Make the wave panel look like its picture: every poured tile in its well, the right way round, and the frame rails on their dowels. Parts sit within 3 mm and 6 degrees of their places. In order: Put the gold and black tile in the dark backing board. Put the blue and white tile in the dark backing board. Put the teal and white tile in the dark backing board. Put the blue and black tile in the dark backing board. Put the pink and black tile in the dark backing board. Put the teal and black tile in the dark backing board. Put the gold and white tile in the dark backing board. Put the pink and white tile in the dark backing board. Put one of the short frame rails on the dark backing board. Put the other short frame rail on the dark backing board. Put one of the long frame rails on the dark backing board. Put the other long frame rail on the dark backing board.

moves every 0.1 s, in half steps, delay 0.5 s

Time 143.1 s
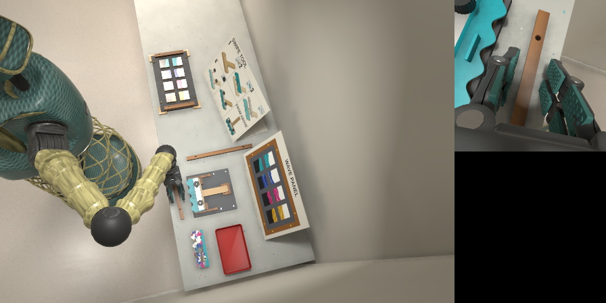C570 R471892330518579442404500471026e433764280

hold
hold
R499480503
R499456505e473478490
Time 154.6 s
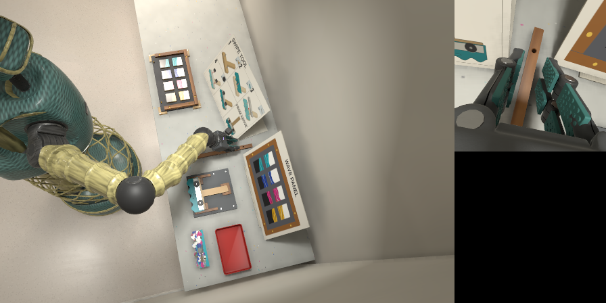C570 R534883391562577515524500403027e449762303

R497518499
R498508501
hold
hold
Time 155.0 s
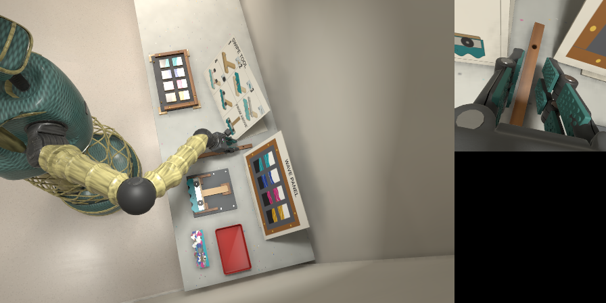C570 R533888390561577515524500403027e450766302

R500498500500498500482
hold
hold
hold
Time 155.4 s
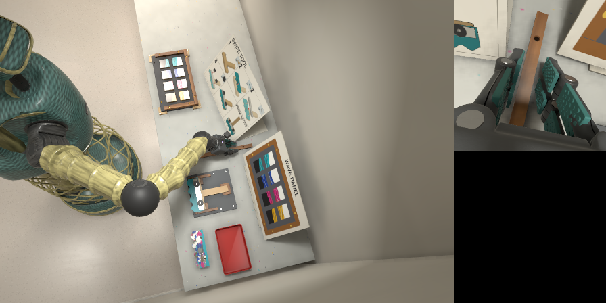C570 R533891390562577515524500403027e452768302

hold
hold
R498478501e491488496
R498454501e479470496
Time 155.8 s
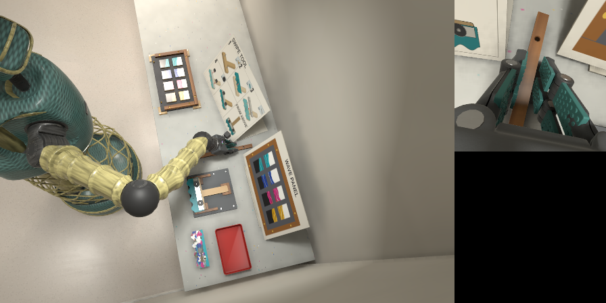C570 R533891389561577516525500403017e451768302

R493430500e467450499
R484416500e457438498
R467412496e448434491
R449422493e445442482
R424448494500498500500e448462468
